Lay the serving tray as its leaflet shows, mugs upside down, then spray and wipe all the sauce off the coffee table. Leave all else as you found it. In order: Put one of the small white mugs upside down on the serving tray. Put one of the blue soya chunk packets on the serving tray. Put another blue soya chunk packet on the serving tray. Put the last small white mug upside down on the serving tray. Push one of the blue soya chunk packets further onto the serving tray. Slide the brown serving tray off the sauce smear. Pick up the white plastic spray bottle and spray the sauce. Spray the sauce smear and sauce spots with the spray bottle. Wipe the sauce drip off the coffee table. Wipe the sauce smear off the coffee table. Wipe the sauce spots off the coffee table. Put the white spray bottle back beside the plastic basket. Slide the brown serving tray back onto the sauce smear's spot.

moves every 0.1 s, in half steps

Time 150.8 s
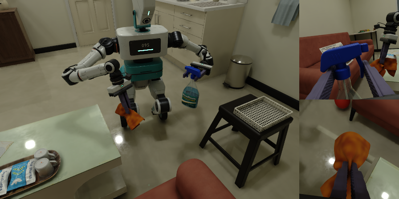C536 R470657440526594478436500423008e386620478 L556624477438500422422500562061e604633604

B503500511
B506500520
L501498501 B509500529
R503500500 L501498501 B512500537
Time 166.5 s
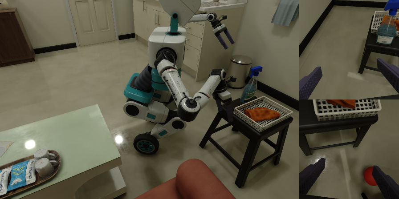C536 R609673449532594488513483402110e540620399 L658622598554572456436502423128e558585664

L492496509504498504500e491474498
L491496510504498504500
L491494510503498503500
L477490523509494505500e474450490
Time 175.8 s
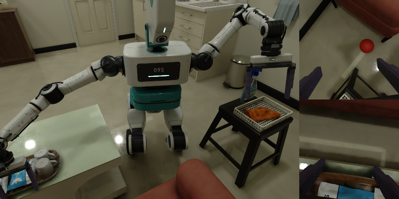C536 R352702351514595472411499455110e379618433 L620608400508594467405517524128e620546498

R495500539
R494500546
R493500556
R494500561
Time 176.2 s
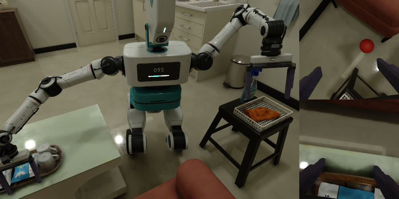C536 R351702361513595472411499455110e374612443 L620608400508594467405517524128e620546498

R494500561
R495500560
R495500560
R495500560503498500500
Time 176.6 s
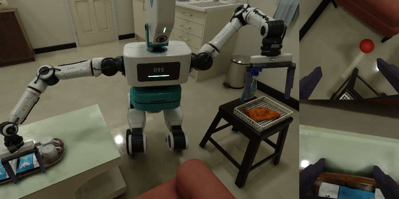C536 R350702374513595472411499455110e371601452 L620608400508594467405517524128e620546498

R494500558
R494500558
R495500560
R495500560500498500500e500466518
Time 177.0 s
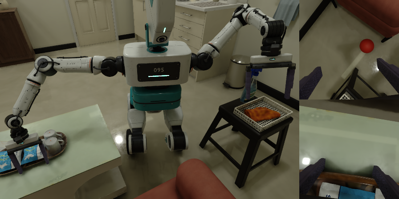C536 R349702387513595472411499454110e371591456 L620608400508594467405517524128e620546498

R495500560
R494500558
R494500558
R495500554
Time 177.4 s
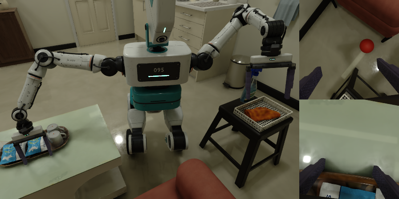C536 R348701400513595472411499454110e372584460 L620608400508594467405517524128e620546498

R496500550
R497502543501498499500
R495502533
R498502517
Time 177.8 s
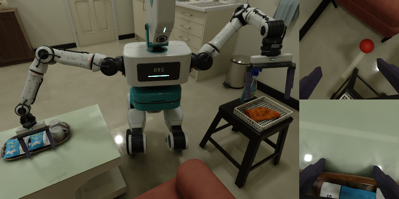C536 R347701409514595472412499453110e372581463 L620608400508594467405517524128e620546498

hold
hold
hold
hold
R505480491
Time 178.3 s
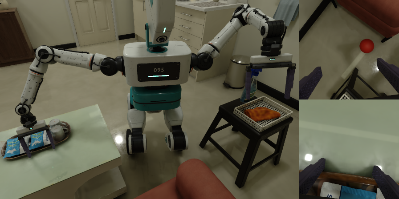C536 R347701409514595473412500453110e372581463 L620608400508594467405517524128e620546498

R512458481
R521442476
R533438478
R549438498
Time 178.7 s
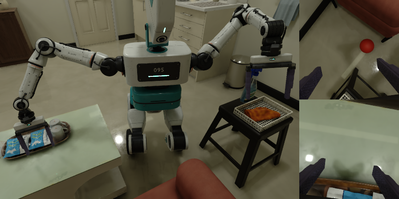C536 R353689405513595473412499453110e375572465 L620608400509594467405517524128e620546498

R565442520
R573446532
R576448535
R576450538
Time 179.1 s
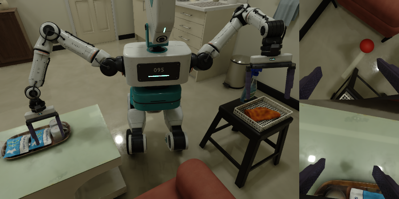C536 R369677412513595473412499453110e383556471 L620608400509594467405517524128e620546497

R576450538
R574452537
R571454534
R557462529
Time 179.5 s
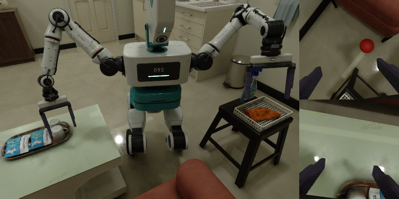C536 R384666419513595473412499453110e394543478 L620608400509594467405517524128e620546497

R541474520
R520488510
R506496502
hold
